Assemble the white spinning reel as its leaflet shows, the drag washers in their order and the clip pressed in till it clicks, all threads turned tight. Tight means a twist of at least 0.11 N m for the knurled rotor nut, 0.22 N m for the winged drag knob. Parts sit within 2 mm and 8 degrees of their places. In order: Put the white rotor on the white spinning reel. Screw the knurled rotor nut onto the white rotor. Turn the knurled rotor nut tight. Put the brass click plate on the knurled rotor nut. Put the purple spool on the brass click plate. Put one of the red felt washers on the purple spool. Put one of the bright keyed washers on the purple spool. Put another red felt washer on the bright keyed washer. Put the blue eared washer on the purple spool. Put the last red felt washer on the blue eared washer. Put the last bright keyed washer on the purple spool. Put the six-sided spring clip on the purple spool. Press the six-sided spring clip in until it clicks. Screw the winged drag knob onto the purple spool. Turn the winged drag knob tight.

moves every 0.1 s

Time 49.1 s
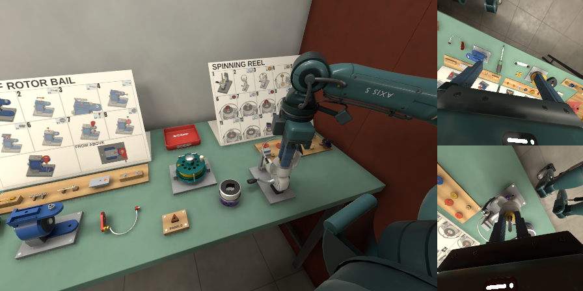C538 R541581336500600500491500400020e609536306 L376525260500600500412500452110e390489189 E471538

R500500500500500500510
R500500500500500500508
hold
hold
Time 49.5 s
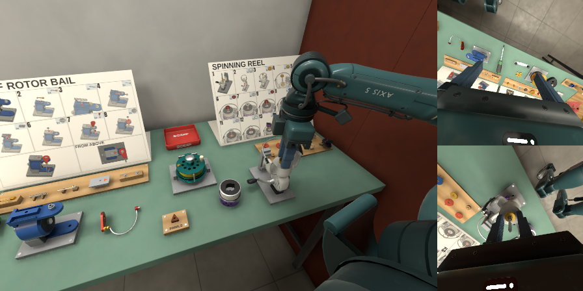C538 R541581336500600500491500400028e609536306 L376525260500600500412500452110e390489189 E471538

R500500500500496500500
R500500500500476500500
R500500500500454500500
R500500500500445500500
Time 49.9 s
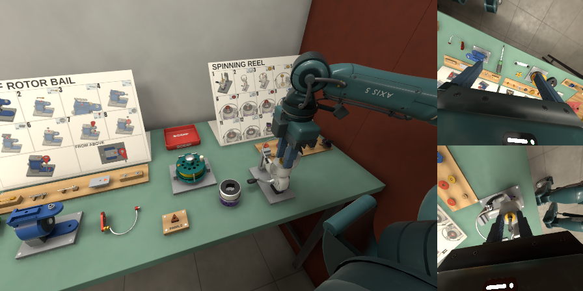C538 R541581336500600500527500404028e609537306 L376525260500600500412500452110e390489189 E471538

R500500500500444500500
R500500500500443500500
R500500500500444500500
R500500500500444500500
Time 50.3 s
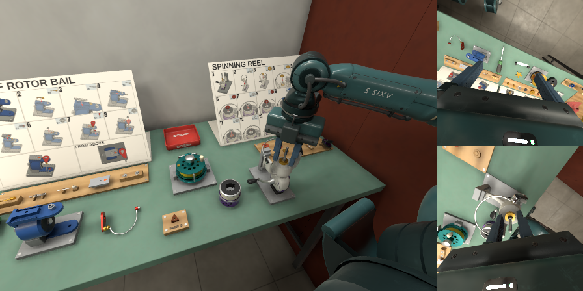C538 R541581336500600500591500458028e609537306 L376525260500600500412500452110e390489189 E471538

R500500500500443500500
R500500500500443500500
R500500500500443500500
R500500500500443500500e500497498
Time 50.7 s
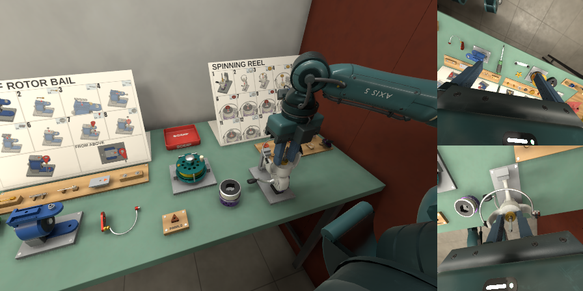C538 R541581336500600500591500542028e609537306 L376525260500600500412500452110e390489189 E471538

R500500500500443500500
R500500500500443500500
R500501500500444500500
R500500500500444500500
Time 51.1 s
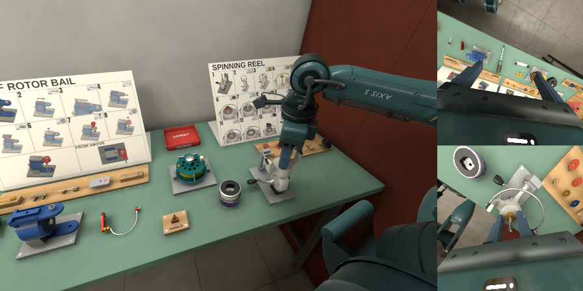C538 R541582336500600500526500597028e609537306 L376525260500600499412500452110e390489189 E471538

R500500500499444500500
R500500500499443500500
R500500500500443500500
R500500500500444500500
